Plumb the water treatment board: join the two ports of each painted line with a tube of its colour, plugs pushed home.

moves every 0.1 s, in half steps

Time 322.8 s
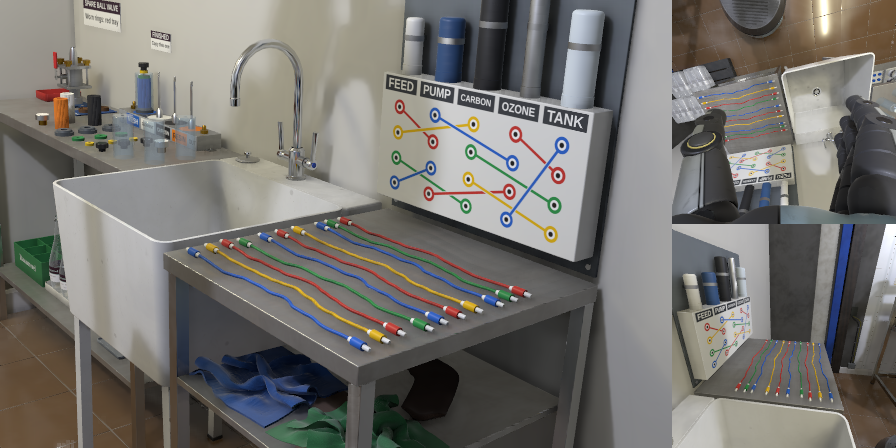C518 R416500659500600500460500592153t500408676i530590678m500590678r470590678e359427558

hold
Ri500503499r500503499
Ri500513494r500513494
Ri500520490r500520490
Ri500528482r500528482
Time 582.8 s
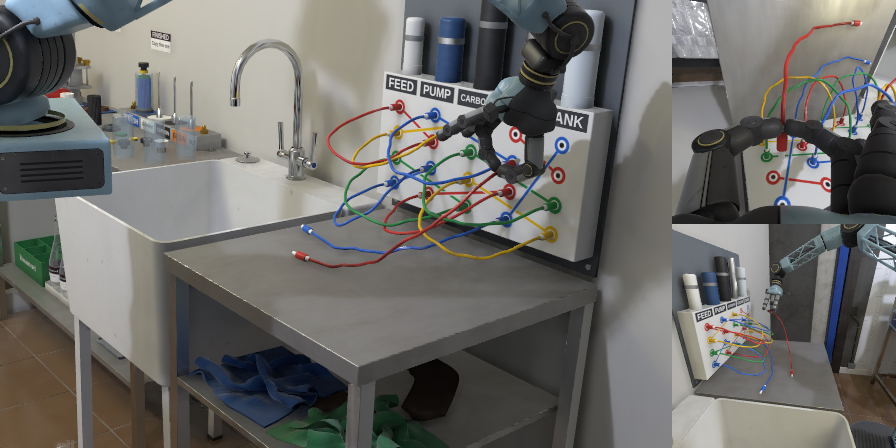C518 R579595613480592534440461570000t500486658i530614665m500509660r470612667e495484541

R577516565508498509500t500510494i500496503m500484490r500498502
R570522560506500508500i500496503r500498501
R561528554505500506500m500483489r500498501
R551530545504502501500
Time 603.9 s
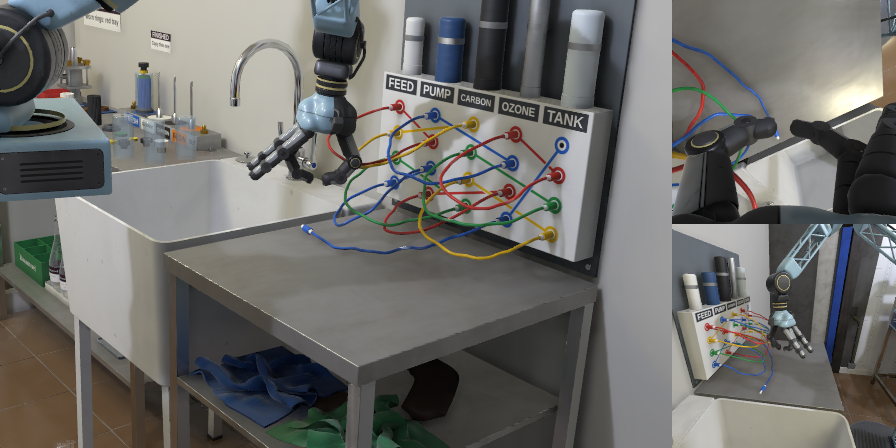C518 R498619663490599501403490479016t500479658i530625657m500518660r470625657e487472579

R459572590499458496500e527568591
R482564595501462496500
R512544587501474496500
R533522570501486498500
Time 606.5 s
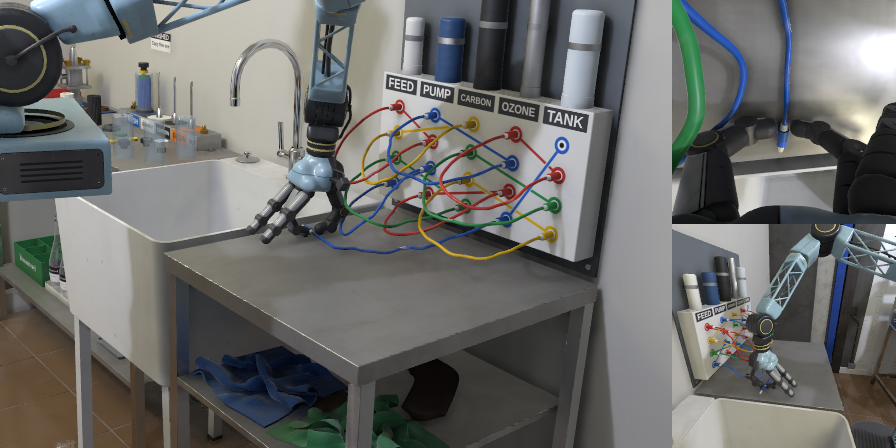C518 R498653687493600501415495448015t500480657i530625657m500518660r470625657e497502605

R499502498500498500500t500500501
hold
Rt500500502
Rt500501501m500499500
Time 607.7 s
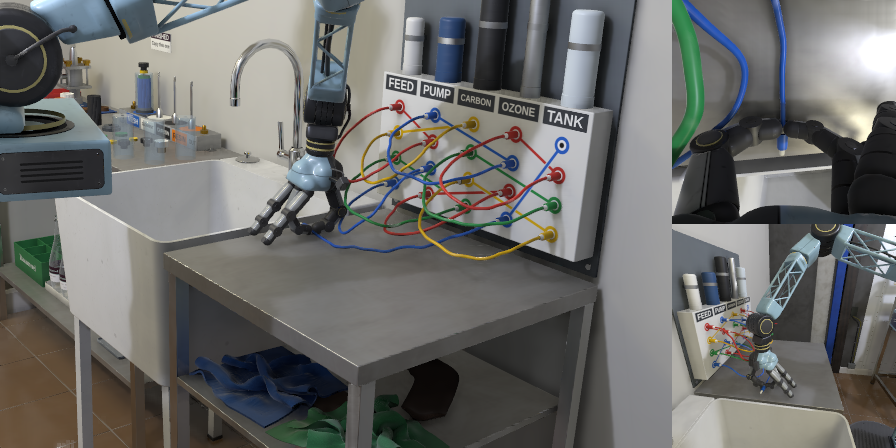C518 R497652687494600501415495447000t500486656i530619662m500510657r470618663e497502605

R500474500t500513493i500492506m500480488r500492506
R500468500t500513493i500491506m500479487r500492506
R500458500t500514493i500492505m500478486r500492505
R500454500t500515492i500492505m500477485r500492505e497476480
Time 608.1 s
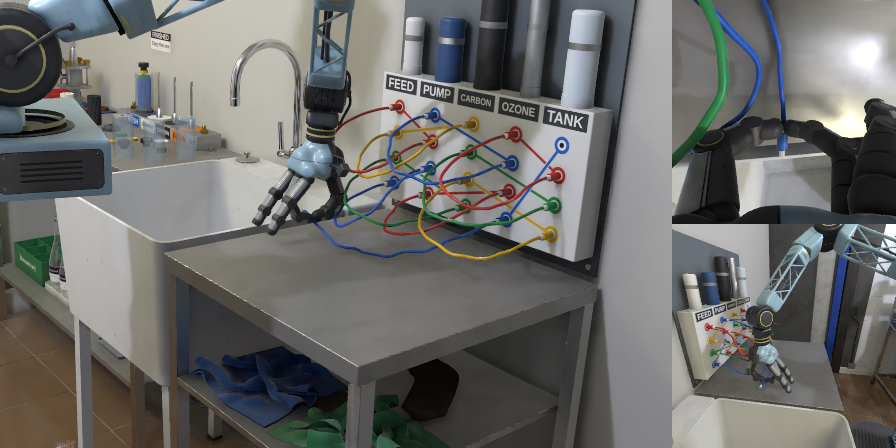C518 R497644687494600501415495447000t500487656i530609669m500510659r470609669e496497603

R500470500t500515491i500492505m500476484r500493504
R502490501t500516491i500492505m500475483r500492504
Rt500518489m500472480
Rt500520487m500469477r500494503
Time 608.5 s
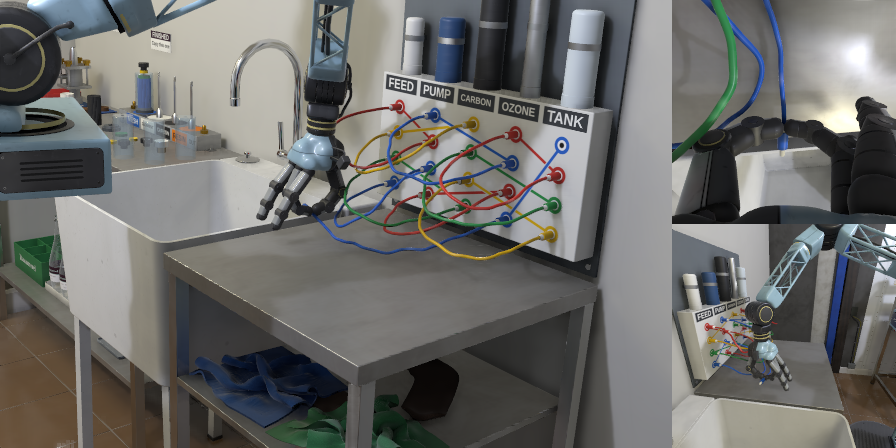C518 R497641687494600501415495447000t500488657i530600674m500510660r470600674e496495601

R499498498t500520486m500468475r500494503
R492482493499500502500t500520486
R480460484497500503500
R469436472497500503500
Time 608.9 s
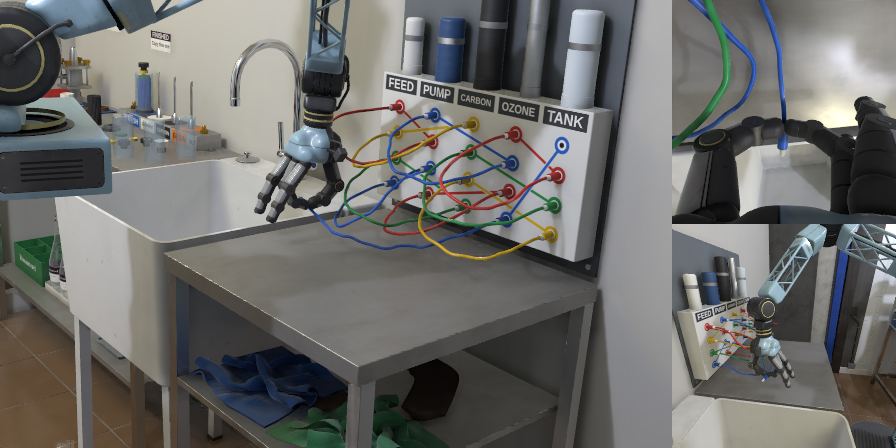C518 R494636685492600500415493447000t500488657i530600675m500510660r470595676e495492599

R461420463496502505500
R467410449496508507500
R483406430496516507500
R519420416495528509500
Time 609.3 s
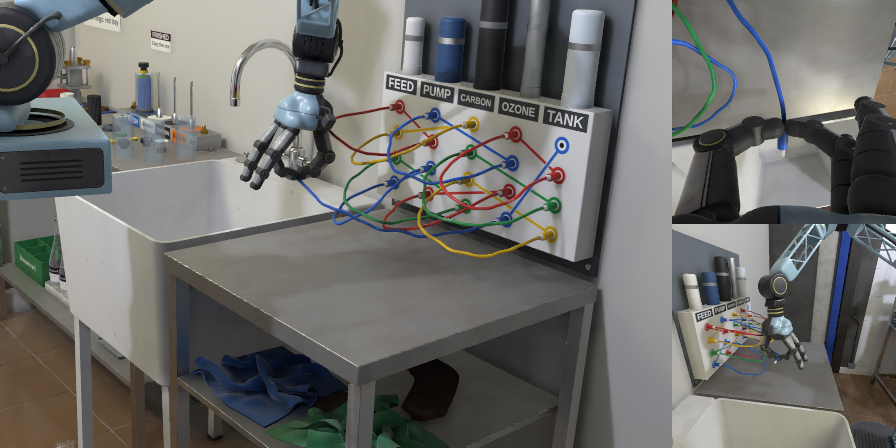C518 R489616672489599499411490455000t500488657i530600675m500510660r470595676e489476587

R554436410497538510500
R579448411497544510500
R588450414499546510500
R587450417500544508500e493486412
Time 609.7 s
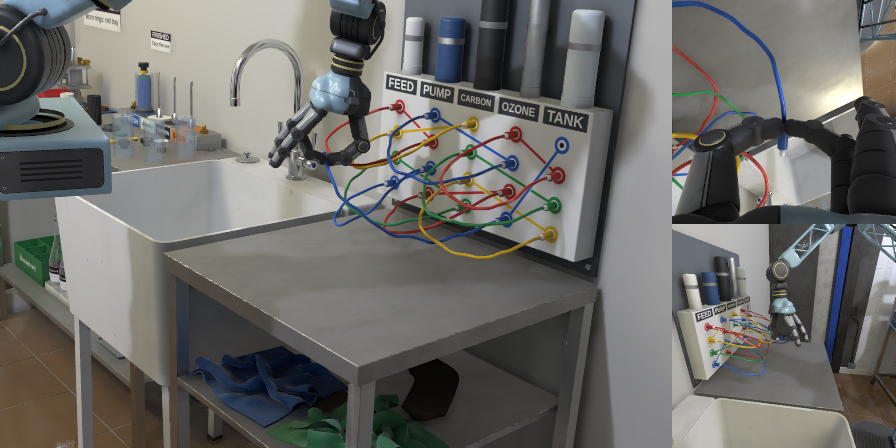C518 R506604653482598503402483486000t500488657i530600675m500510660r470595676e486468567

R589450418500544508500
R590448421500544508500
R590450420502544507500
R590450422502544507500
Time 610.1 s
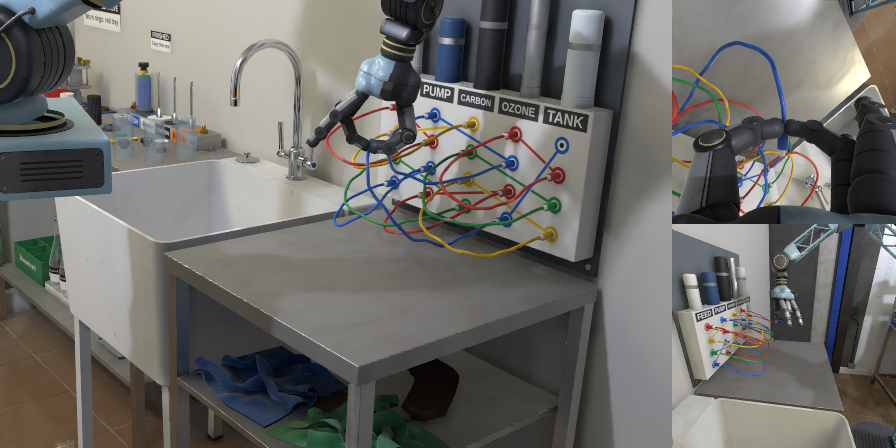C518 R525593635479597511404477519000t500488657i530600675m500510660r470595676e483465550

R592450423502544507500
R593452425503542505500
R593452425503542505500
R594450428503544505500
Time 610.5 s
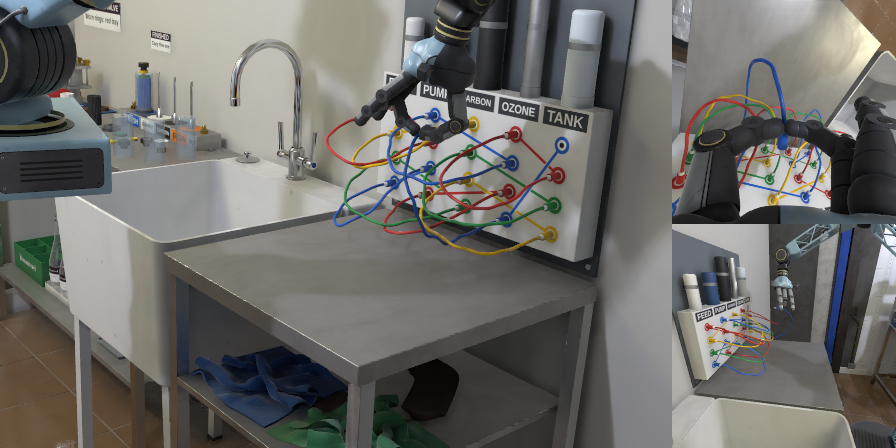C518 R546582619480596520417472548000t500488657i530600675m500510660r470595676e480465539

R599452433505544506500
R605458448505540506500
R613464465507536506500
R611480500508526509500
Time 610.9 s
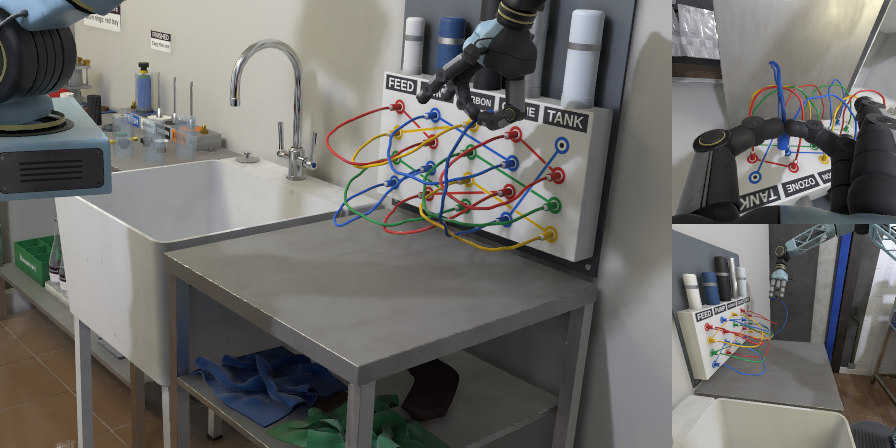C518 R569572609482594530436465569000t500488657i530600675m500510660r470595676e484470535

R603498533507514511500
R594514555508506509500
R582528562508502507500
R570540560507500506500
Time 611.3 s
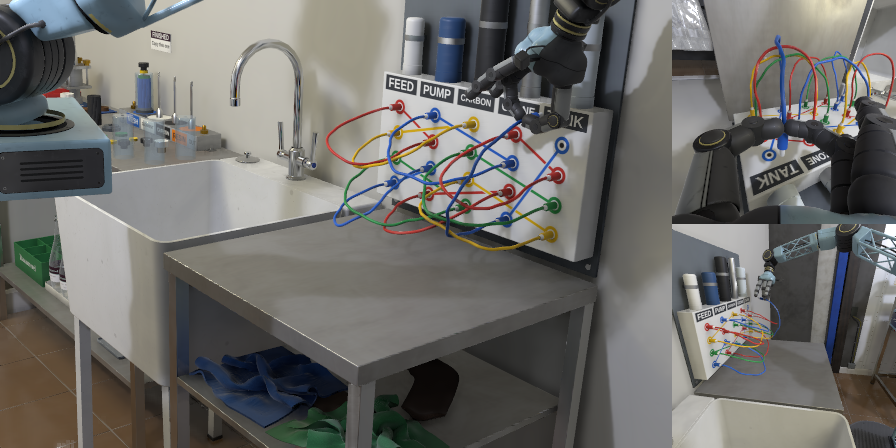C518 R589576620476590537442456569000t500488657i530600675m500510660r470595676e500490546

R555554552503500503500
R542562542502500501500
R527556527
R518544518
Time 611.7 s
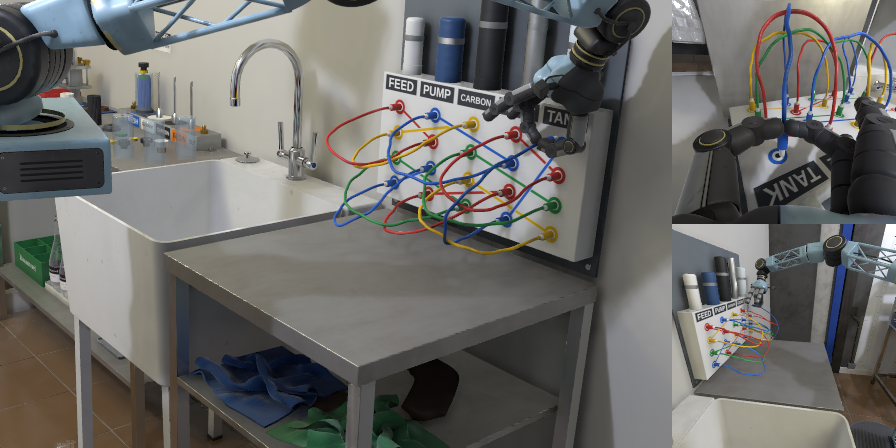C518 R597587627475589539443454568000t500488657i530600675m500510660r470595676e508508557

R509526513
hold
hold
hold
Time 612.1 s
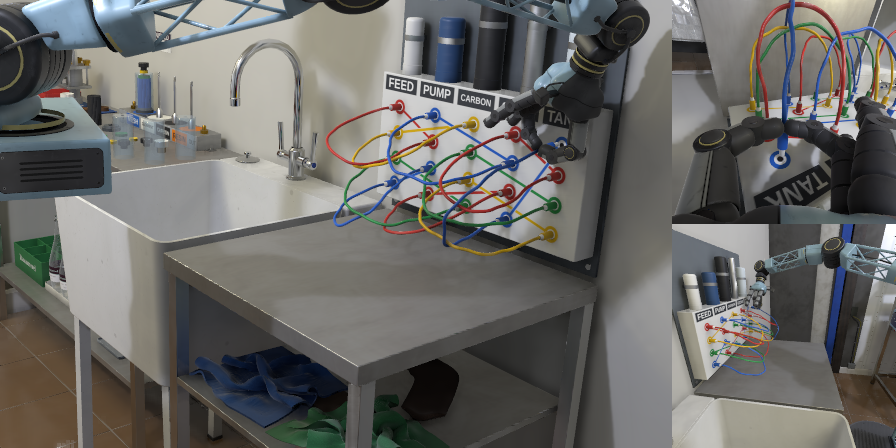C518 R598589628475589538443455568000t500488657i530600675m500510660r470595676e509511559

R500500500
hold
hold
hold
hold
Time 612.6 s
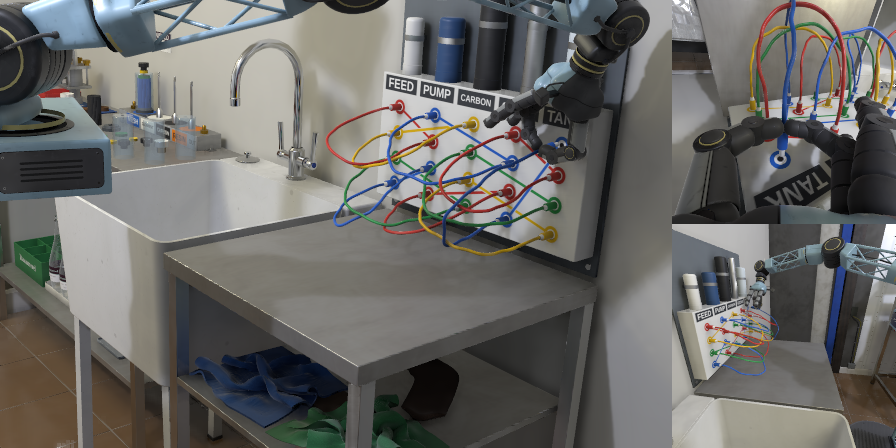C518 R598589628475589538443455568000t500487658i530600675m500510660r470595676e509510559

R505500504
R511500505
R510504507
R507506511
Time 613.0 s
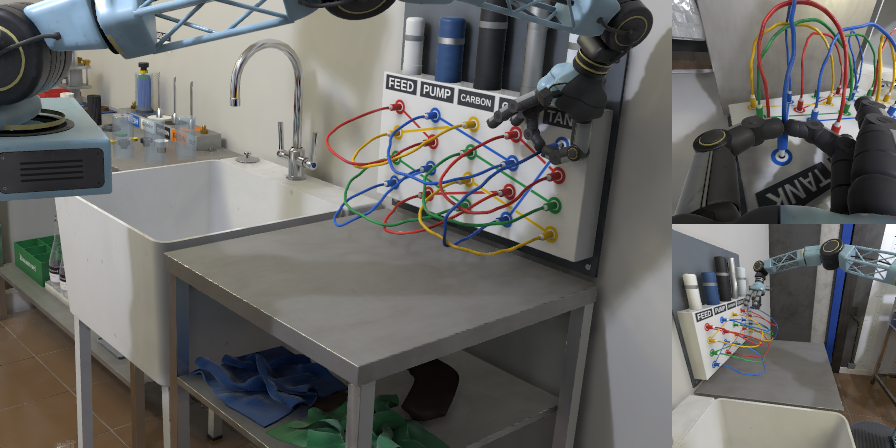C518 R600590629475589538443454568000t500487658i530600675m500510660r470595676e510513561

R505504510
R504504507
R507496504493500494500
R508488502488500490500
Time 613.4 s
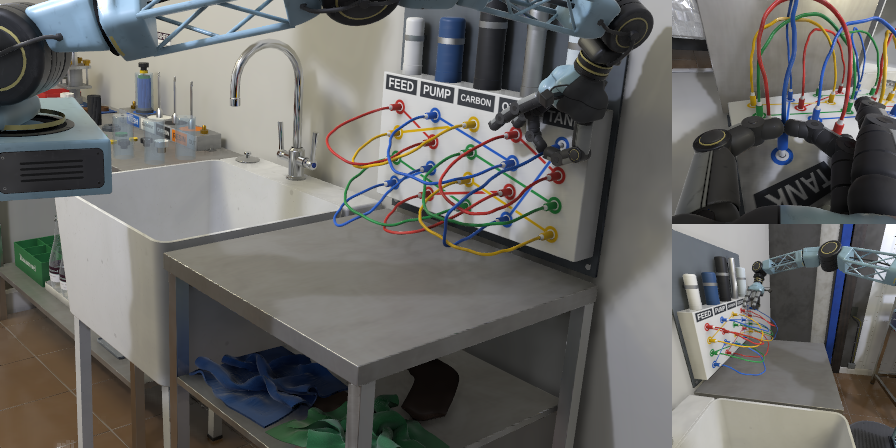C518 R601590631476590537442457569000t500487658i530600675m500510660r470595676e510514564

R503488503492500493500
R503494503497500497500
hold
hold
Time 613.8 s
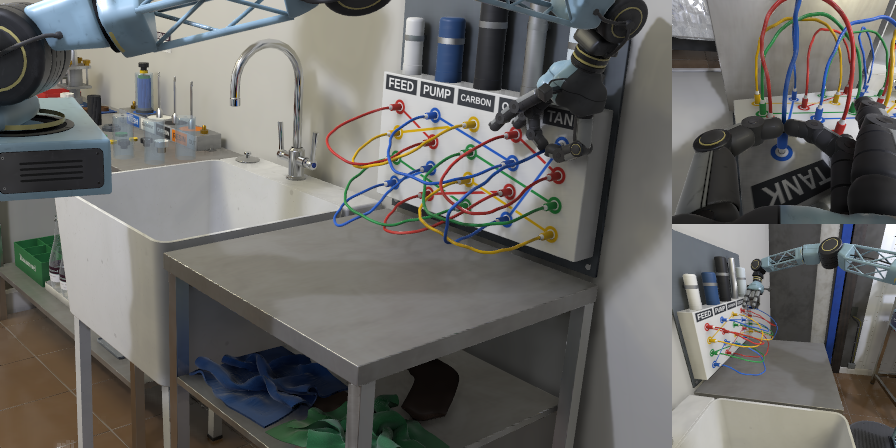C518 R601589630479592533441461571000t500487658i530600675m500510660r470595676e509512565

R504488501499500496500
R504482499500500494500
R505482504504498493500
R508486507507496490500t500522484m500467473r500499500
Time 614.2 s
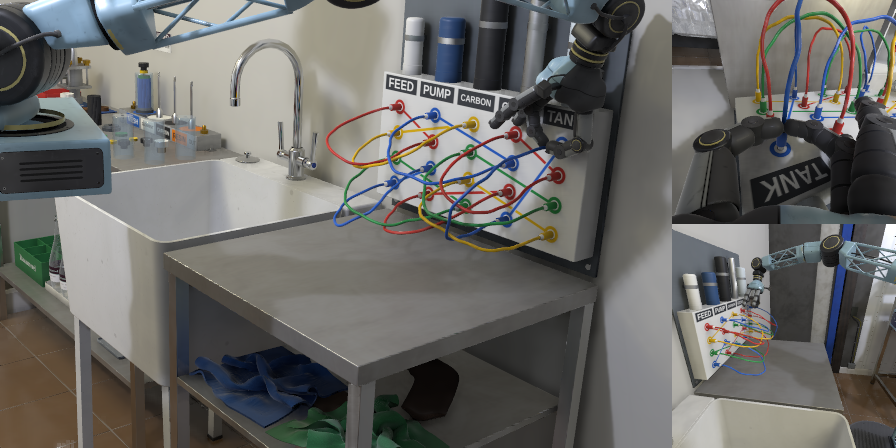C518 R601588630481592533439463570000t500487659i530600675m500510661r470595676e508509564

R512490510512494487500
R512492510513494485500
R515490513510496488500
R518488516
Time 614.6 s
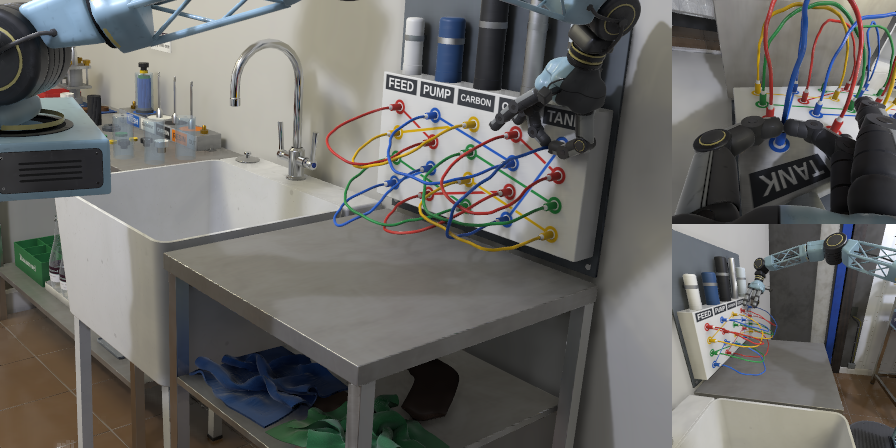C518 R603588631487591538434463566000t500487659i530600675m500510661r470594676e508506559

R516490517
R511492512
R511492512
R512494510
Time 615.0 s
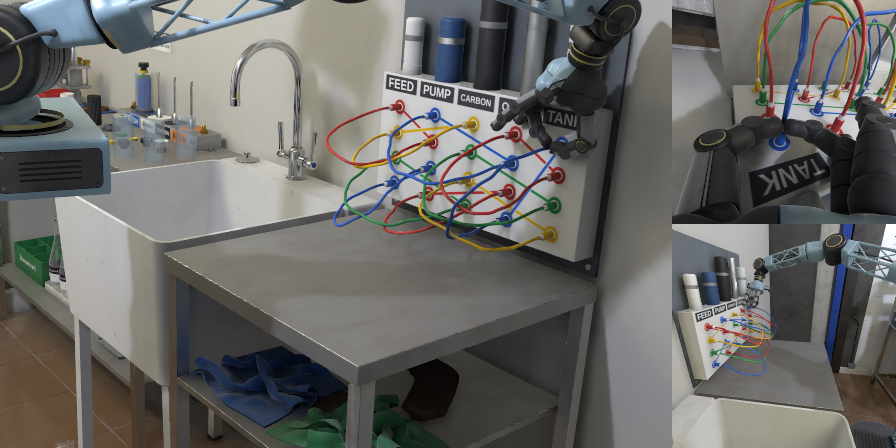C518 R603588632487591539434463565000t500487660i530600675m500510661r470594676e508507560

R507494506501500498500
R501494502499500502500
R498496499496502505500
R497498497494504507500
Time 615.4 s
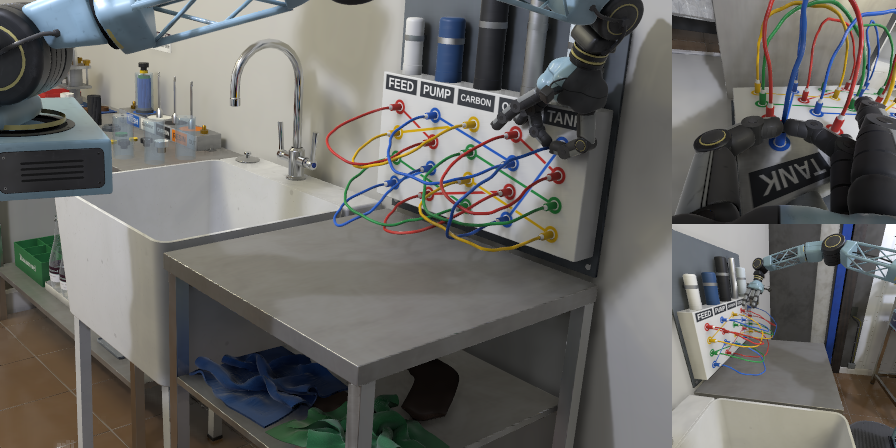C518 R603588632485592537436463567000t500487660i530600675m500510661r470594676e508507561

R497498497494504505500
hold
hold
Ri500500499m500467473
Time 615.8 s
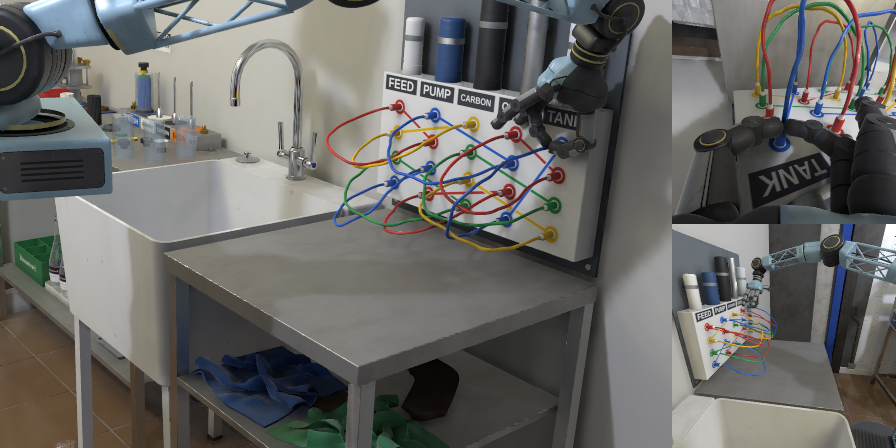C518 R603588632484592535437463568000t500487660i530600675m500510661r470594676e509509563

Rt500514489i500507496m500478482r500508496
Rt500495496i500518488m500501495r500510495
R497498495t500483500i500521485m500519499r500526484
Rt500480499i500518486m500523500r500519488
